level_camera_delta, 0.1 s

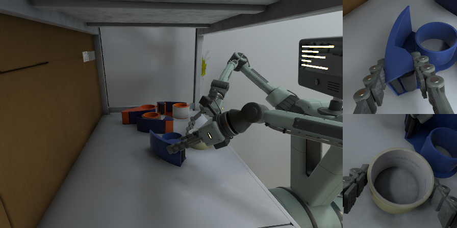R 106 313 637, -40 62 -67, -86 1 52, 85. L 17 282 517, -72 56 42, 50 0 86, 37. Camera 1313, 0 33 94, 100 0 0

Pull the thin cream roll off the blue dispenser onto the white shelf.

R500501500500500500524 L500500500500500500489
